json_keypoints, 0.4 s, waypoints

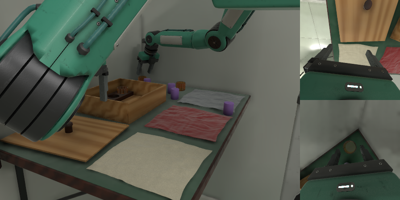R 735 -504 71, 40 -13 -91, -33 -94 -1, 65. L 406 216 151, 0 0 -100, 0 -100 0, 110. Base. Camera -95 666 371, 53 -79 -31, -83 -56 1
{"right": {"points": [686.8, -488.0, 179.6, 749.2, -463.4, 71.4, 721.2, -544.0, 70.5]}, "left": {"points": [406.7, 216.0, 271.5, 406.5, 150.9, 151.5, 406.4, 280.9, 151.4]}, "base": [0.0, 0.0, 0.000]}

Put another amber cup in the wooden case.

{"right": {"points": [696.5, -491.2, 145.5, 759.0, -466.8, 37.3, 730.9, -547.3, 36.5]}, "left": {"points": [406.7, 216.1, 271.4, 406.6, 151.0, 151.5, 406.5, 281.0, 151.3]}, "base": [0.1, 0.2, 0.000]}
